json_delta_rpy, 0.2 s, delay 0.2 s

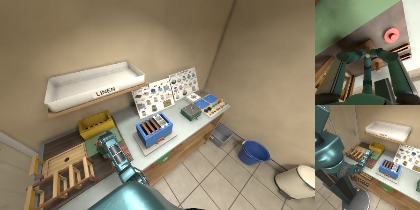R -7 518 907, 0 0 -100, 49 -87 0, 9, tips 0 -12 152, 12 7 152, -11 6 152. Base. Head 55 42. Camera 78 69 1641, 43 61 -67, 82 -57 0

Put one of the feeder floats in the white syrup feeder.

{"arm": {"position": {"x": 3.5, "y": 0.2, "z": 43.6}, "grip": 0.00}}
